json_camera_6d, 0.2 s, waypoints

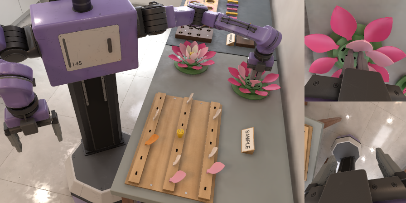R -304 104 753, -1 71 70, -94 24 -25, 94. L 441 -94 1213, -1 71 70, -97 -17 16, 11. Base. Camera 840, 1 -71 -70
{"right": {"position": [-0.304, 0.104, 0.753], "rotation": [0.348, 0.662, -0.664, -0.938, 0.238, -0.254], "gripper": 0.094}, "left": {"position": [0.441, -0.094, 1.213], "rotation": [-0.235, 0.683, -0.692, -0.972, -0.171, 0.161], "gripper": 0.011}, "base": [0.000, 0.000, 0.000]}

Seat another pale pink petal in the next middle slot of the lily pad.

{"right": {"position": [-0.304, 0.104, 0.753], "rotation": [0.348, 0.662, -0.664, -0.938, 0.238, -0.253], "gripper": 0.094}, "left": {"position": [0.440, -0.090, 1.217], "rotation": [-0.235, 0.683, -0.691, -0.972, -0.171, 0.161], "gripper": 0.007}, "base": [0.000, 0.000, 0.000]}
